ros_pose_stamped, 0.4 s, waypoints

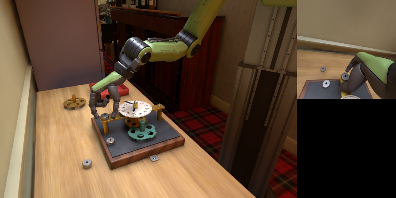R 541 -335 106, 20 18 -96, 64 -77 -1, 23, tips 15 20 125, 15 72 125, 7 44 75, -10 40 66. Base. Camera 869 114 430, -69 -57 -44, -64 77 1
pose: {position: {x: 0.5406, y: -0.3355, z: 0.1062}, orientation: {x: -0.932, y: -0.336, z: -0.126, w: 0.049}}
gripper: {position: 0.0226}
thumb: {thumb_x: 0.0149, thumb_y: 0.0204, thumb_z: 0.1247}
index: {index_x: 0.0151, index_y: 0.0725, index_z: 0.1255}
middle: {middle_x: 0.0067, middle_y: 0.0435, middle_z: 0.0746}
ring: {ring_x: -0.0099, ring_y: 0.0404, ring_z: 0.0664}
base: {forward: 0.0000, left: 0.0000, turn_left: 0.000}

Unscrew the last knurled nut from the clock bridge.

pose: {position: {x: 0.5406, y: -0.3359, z: 0.1055}, orientation: {x: -0.932, y: -0.336, z: -0.126, w: 0.047}}
gripper: {position: 0.0122}
thumb: {thumb_x: 0.0150, thumb_y: 0.0285, thumb_z: 0.1249}
index: {index_x: 0.0151, index_y: 0.0651, index_z: 0.1255}
middle: {middle_x: 0.0066, middle_y: 0.0436, middle_z: 0.0739}
ring: {ring_x: -0.0098, ring_y: 0.0404, ring_z: 0.0658}
base: {forward: 0.0001, left: 0.0000, turn_left: 0.000}
